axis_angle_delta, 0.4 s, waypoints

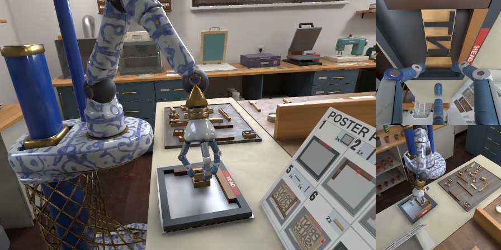R 385 -331 75, 2 -37 -93, 89 -41 18, 54, tips 0 -36 146, 31 18 146, -28 16 145. Base. Camera 298 -879 452, 8 92 -39, 99 -11 -4

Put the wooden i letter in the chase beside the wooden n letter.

position: 0.1 -0.1 -0.1; rotation: -0.75 -0.07 0.66 0.6; gripper: 3.8; thumb: 0.0 0.3 -0.1; index: -0.3 -0.4 -0.1; middle: 0.0 0.0 0.0
base: 0.0 0.0 0.0
